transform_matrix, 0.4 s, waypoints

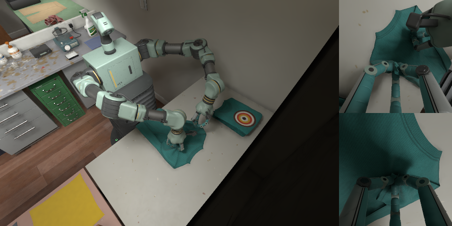R 592 -36 18, 3 -7 -100, 33 -94 7, 1, tips 0 -12 139, 7 2 137, -6 2 137. L 603 111 89, 0 -46 -89, -26 -86 45, 1, tips 0 10 144, 7 -4 143, -7 -4 143. Base. Camera 932 -343 901, -48 39 -78, 68 73 -6
right matrix: 0.943 0.331 0.026 0.592 0.332 -0.941 -0.065 -0.036 0.003 0.070 -0.998 0.018; gripper: 0.001; thumb: 0.000 -0.012 0.139; index: 0.007 0.002 0.137; middle: -0.006 0.002 0.137
left matrix: 0.967 -0.255 0.001 0.603 -0.226 -0.856 -0.464 0.111 0.120 0.449 -0.886 0.089; gripper: 0.001; thumb: 0.000 0.010 0.144; index: 0.007 -0.004 0.143; middle: -0.007 -0.004 0.143
base: 0.000 0.000 0.000

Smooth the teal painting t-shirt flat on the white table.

right matrix: 0.943 0.331 0.031 0.590 0.332 -0.940 -0.077 -0.031 0.004 0.083 -0.997 0.019; gripper: 0.024; thumb: 0.000 -0.020 0.146; index: 0.018 0.010 0.146; middle: -0.018 0.010 0.147
left matrix: 0.967 -0.256 0.000 0.603 -0.227 -0.856 -0.464 0.111 0.118 0.448 -0.886 0.089; gripper: 0.026; thumb: 0.000 -0.013 0.128; index: -0.021 0.012 0.118; middle: 0.022 0.012 0.117
